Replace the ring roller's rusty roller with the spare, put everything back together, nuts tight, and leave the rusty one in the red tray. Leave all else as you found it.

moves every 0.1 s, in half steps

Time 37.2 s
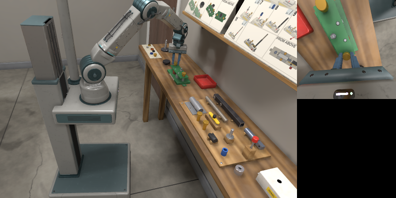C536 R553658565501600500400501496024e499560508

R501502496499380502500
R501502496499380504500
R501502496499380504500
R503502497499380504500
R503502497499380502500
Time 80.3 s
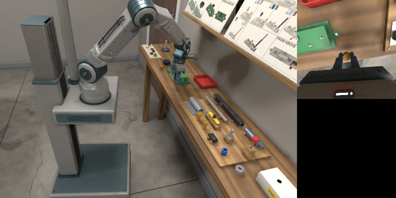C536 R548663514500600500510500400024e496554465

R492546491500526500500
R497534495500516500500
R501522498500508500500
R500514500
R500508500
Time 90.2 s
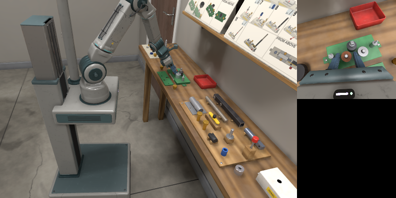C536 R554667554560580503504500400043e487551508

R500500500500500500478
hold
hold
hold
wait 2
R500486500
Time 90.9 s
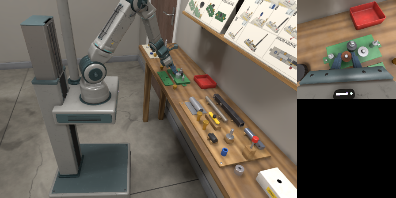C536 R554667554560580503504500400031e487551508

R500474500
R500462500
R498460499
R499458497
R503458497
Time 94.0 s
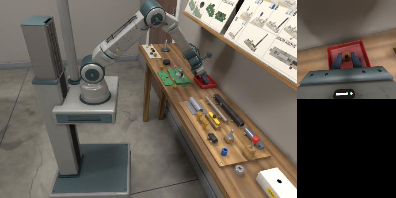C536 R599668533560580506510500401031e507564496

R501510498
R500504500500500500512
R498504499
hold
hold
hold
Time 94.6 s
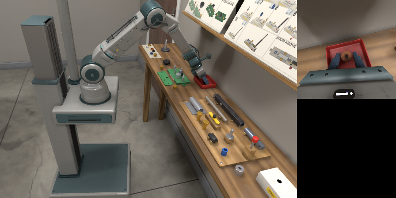C536 R599670533560580506510500401043e507564496

hold
R500484500
R501464498
R499442491499504502500
R499430479501510504500
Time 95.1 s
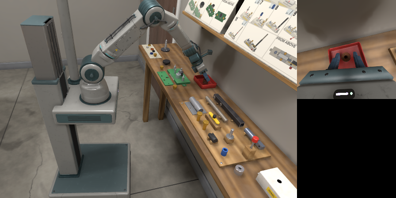C536 R599662532560580505508500400043e506562493

R497426451501516504500
R497432423501520504500
R495448399500522506500
R495464391502522507503
R496480383501522504500
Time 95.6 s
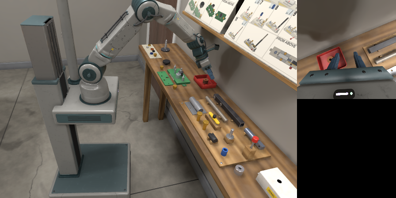C536 R598648510556583496491501400046e498554482

R496488383501522503500
R496494381501522504500
R496496381501522504500
R496500381499522504500
R496500383499522502500e492500460
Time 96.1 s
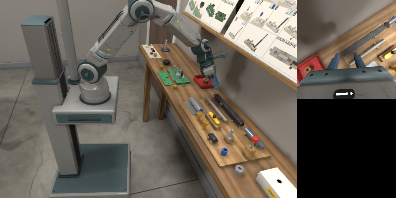C536 R597647481552584485472501404046e494552472

R496500381499522502500
R495500381499522502500
R496500383499522502500
R496500383498522499500
R496500381498522499500
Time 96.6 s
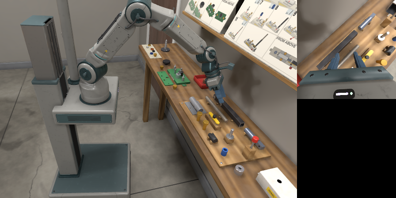C536 R596647454548584477456500410046e493552462

R496500383498522499500
R495500381498522499500
R496500381498522499503
R496500383498522499500
R496500383498522499500
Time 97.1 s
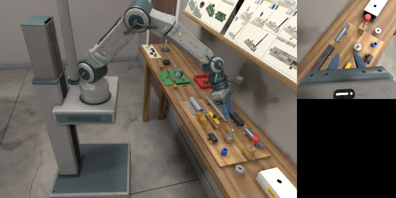C536 R595647421542584466438499421046e493555453

R494500382498522499500
R495498381497522497500
R496500383497522497500
R496500383497522497500
R496506383497522497500
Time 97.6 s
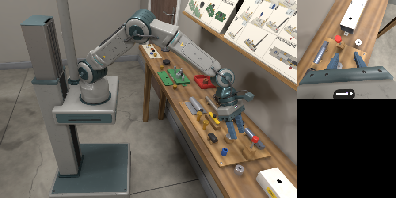C536 R594647391536582457424499435049e496562444

R495512385497522497500
R496530396495522496500
R498544409495520496500
R498548441497514497500
R499540470497510497500
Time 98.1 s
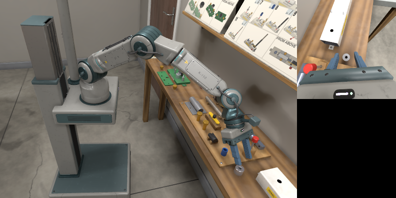C536 R592656369531581449415500448049e501574435

R500522494
hold
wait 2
R499500502
hold
hold
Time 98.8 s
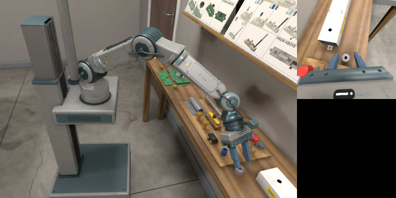C536 R592658369531580448414500449049e503575436

hold
R503514503
R507528504
R507538504
R504536501
R501532503
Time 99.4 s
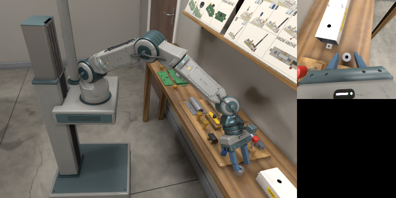C536 R593664370530580448414500449049e505578436

R501532503
R500528500
R498522499
R500510500
R500504500
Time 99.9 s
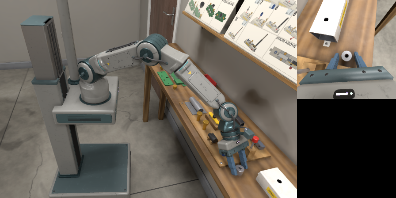C536 R594670370531580448414500449049e507581436

hold
hold
R500500500500500500472
hold
hold
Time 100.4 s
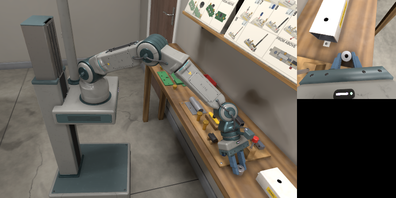C536 R594670370531580448414500449031e507581436

hold
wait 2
R499484502
R499466502
R500450500
R500444500
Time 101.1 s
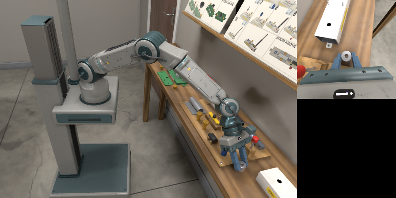C536 R594663370531580448414500449031e506578436

R498438506500496500500
R496430518500492500500
R489428547500488500500
R483436579500484500500
R479452605500482500500
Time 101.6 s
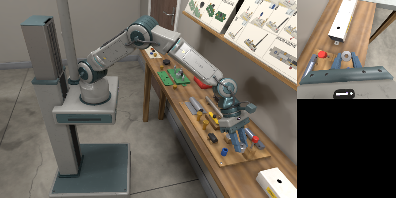C536 R592649378535580451418500442031e498566440

R476470612500482500500
R476486614502482501500
R475492616502482501500
R474496618500482500500
R474500618500482500500
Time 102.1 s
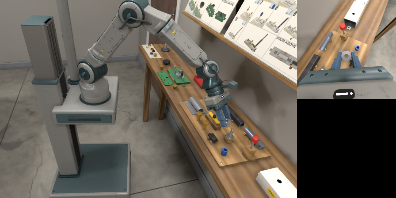C536 R585644410543579457430500429031e489552454

R474500618500482500500e470466547
R474500618500484500500
R474498618500482500500
R474500618502482501500
R474498618502482501500
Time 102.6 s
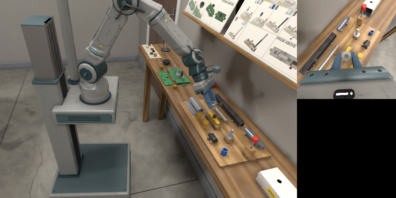C536 R579644440549580465441500419031e482544467

R475500616500482500500
R474500618500482500500
R474500618500482500500
R474498618500482500500
R474500618499482502500
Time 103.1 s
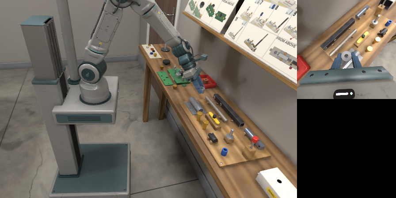C536 R573644470554580473455500411031e475540477

R474500618500482500500
R474500618500482500500
R472500619500482500500
R474498620500482500500
R474500618500482500500
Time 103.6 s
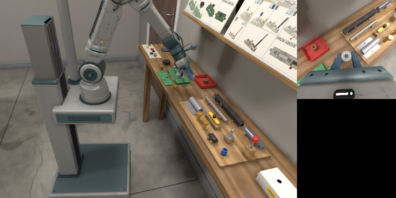C536 R566644500558580481469500405031e472539485

R474500618500482500500
R473500617502482501500
R472498619502482501500
R474500620500482500500
R474504620500482500500
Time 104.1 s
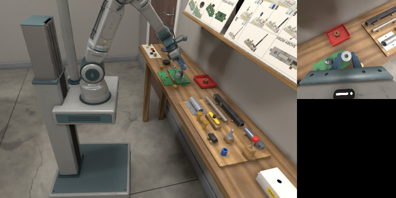C536 R560644527559580490483500401031e473540492

R475514616500482500500
R474524612500482500500
R479542592500482500500
R484554568501484498500
R492548537503490499500
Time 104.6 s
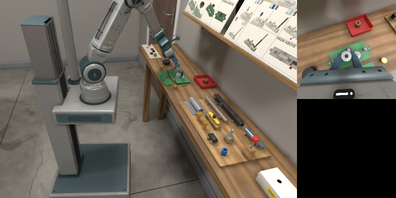C536 R554654553560580499499500400031e481545502

R497532516502494501500
R500514500
hold
hold
R500498500
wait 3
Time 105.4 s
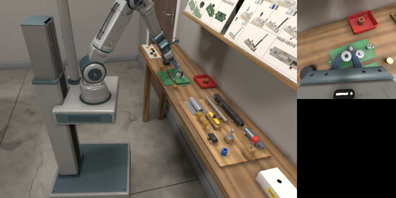C536 R554657554560580500500500400031e483547504

R497506501
R493512502e510506501
R494518500
R498520499
R500524500
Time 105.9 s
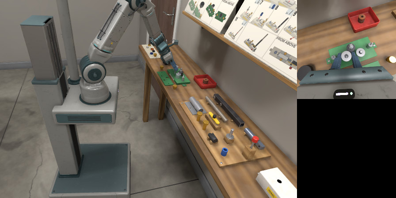C536 R553661554560580500500500400031e485548504

R500524500
R500522500
R500522500
R502518501499500497500
R500512500
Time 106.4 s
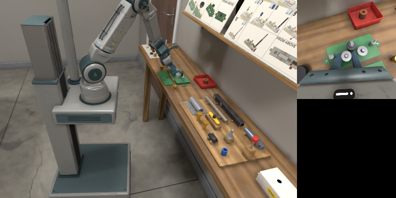C536 R553666554560580500500500400031e488551507

R500508500
hold
hold
R502502501500500500511
hold
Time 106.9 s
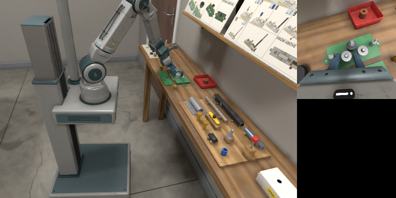C536 R554667554561580500500500400042e489552507

hold
hold
R498496499
R498484499
R499470497501502503503
R497460497506508506500
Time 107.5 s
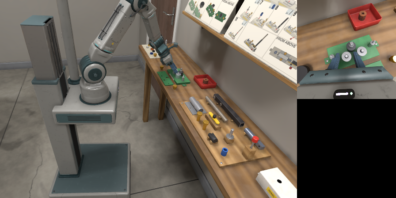C536 R553663554560580500499500400045e487550506

R491460495515520513508
R478474484524538523500
R468490477532556531508
R459504470534566536500
R457508471532568538507
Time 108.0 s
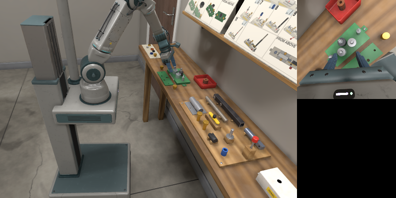C536 R547659549540592500457518412067e484546499

R455512471526570538500
R457516471521572538500
R460524474517574537500
R465530478514574536500
R475530486507564532500
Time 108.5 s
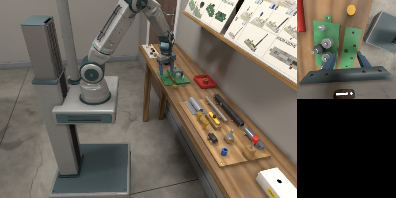C536 R537664543509600500410509458067e488547493

R485526493502550526500
R492516498501528515500
hold
R498500499500502500500
R500500500
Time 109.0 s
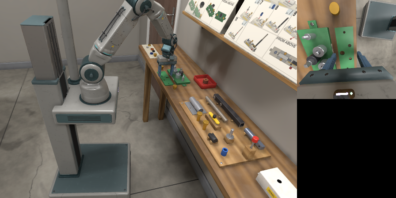C536 R536667543500600500403500475067e492550493

hold
hold
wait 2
R502510501
R502520501
R503526499
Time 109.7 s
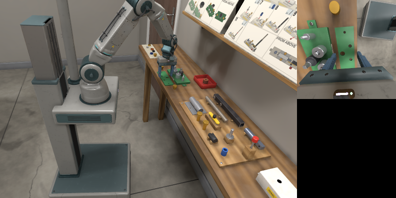C536 R536669543500600500403500475067e493551493

R501524498
R501516498
R500508500
hold
hold
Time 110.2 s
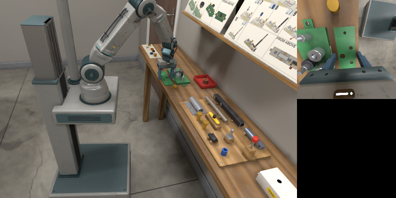C536 R536672542500600500403500475067e495553494

R500500500500500500479
hold
hold
hold
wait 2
R500480500
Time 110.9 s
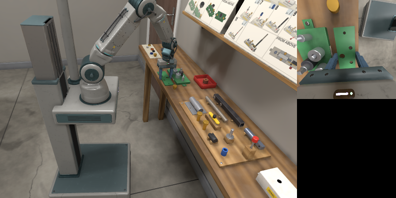C536 R536672542500600500403500475056e495553494

R504458501
R517428506
R533412509
R560418517
R579438521
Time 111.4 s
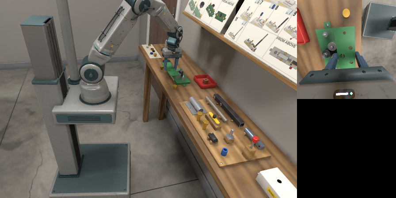C536 R545655545500600500403500475056e491550491

R585470523
R575490520500500500500
R548506514
R523514505
R506512502
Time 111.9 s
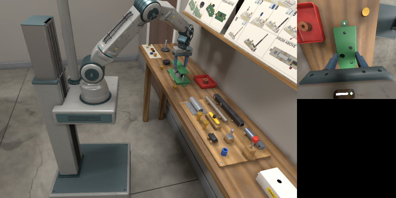C536 R558655548500600500403500475056e500557494

hold
R500498500
hold
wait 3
R500502500
R500508500
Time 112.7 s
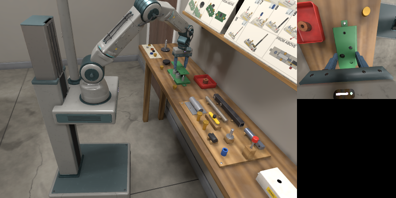C536 R558656548500600500403500475056e501557495

R499512502
R500512500
R498512499
R498514499
R498514499
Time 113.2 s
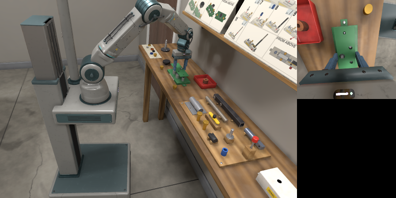C536 R558660548500600500403500475056e502559495

R500514500
R500510500e510510495
R500508500e508508494
Re505504497
hold
hold
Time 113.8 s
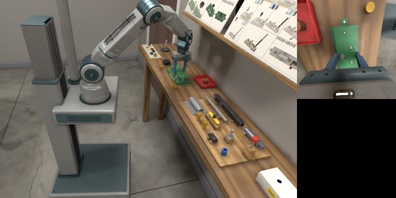C536 R558662549500600500403500475056e504560495

hold
R501504498500500500511
hold
hold
hold
R500490500
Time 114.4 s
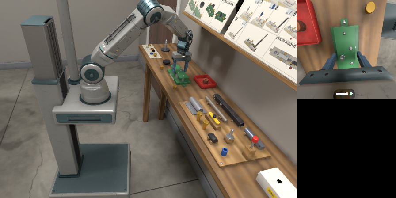C536 R558663548500600500403500475067e504561495

R500476500
R497462491500488500494
R492454474500470500500
R484462446501448503486
R477478417501428503500
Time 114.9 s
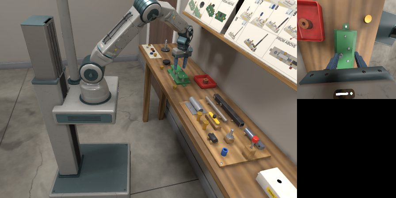C536 R557654543500600500410500457051e500556489

R470496398501418503490
R470508391500414500500
R472524398500414500500
R473542407499416502500
R480550432499430502500
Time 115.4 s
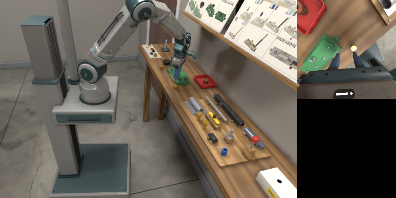C536 R549658518501600500461500408041e493551471

R489546463499450502500
R495530488500472500500
R499514497500488500500
hold
hold
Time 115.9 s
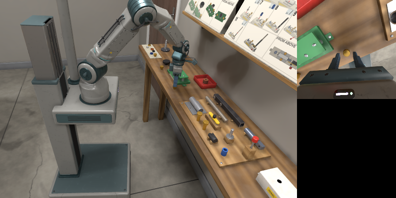C536 R548665513500600500485500401041e496553466

hold
R500500500
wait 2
R500512500
R501522498
R501528498
R500524500
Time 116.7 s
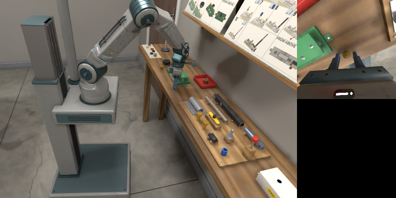C536 R548668513500600500485500401041e498555467

R500514500
R500506500
hold
R500502500500500500473
hold
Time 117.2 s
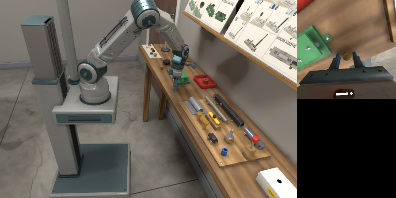C536 R548670513500600500485500401039e499556467

hold
hold
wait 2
R500482500500490500500
R503460503502476501500
R512434516502456501500
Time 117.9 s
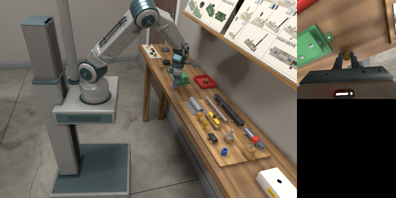C536 R548667514500600500492500400024e497555466

R526422531499436502500
R542432553499424502500
R554452568499424502500
R555480570500430500500
R549496562500440500500
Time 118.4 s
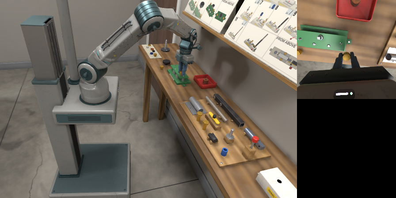C536 R558653526500600500550500413024e504561467

R529510539502458501500
R515516518502478501500
R503512503501490498500
R500506500
hold
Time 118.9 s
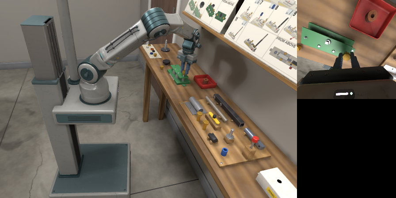C536 R562655532500600500567500426024e509566469

R500500500
hold
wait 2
R500504500
R500508500
R500510500
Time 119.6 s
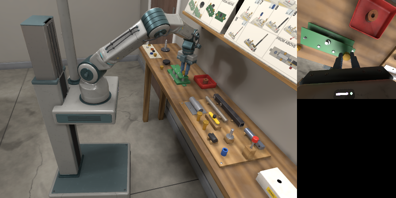C536 R562656532500600500567500426024e510566469

R500508500
R500508500
R500508500500508500500
R503504499500546500500
R501504498500588500500
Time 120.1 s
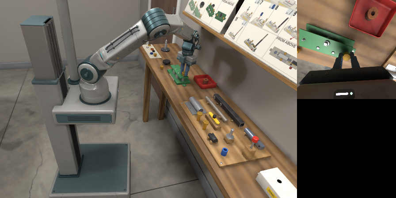C536 R562657532500600500558500419024e510566470

R501504498498614499500
R501504498499622497500
R501504498499622497500
R501504498498622499500
R500504500498622499500
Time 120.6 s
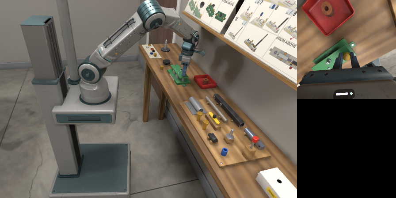C536 R562657532500600501462501407024e505560478

R500504500498622499500e486486531
R500504500498620499500
R500504500496620499500
R500502500496622499500
R500502500498622499500
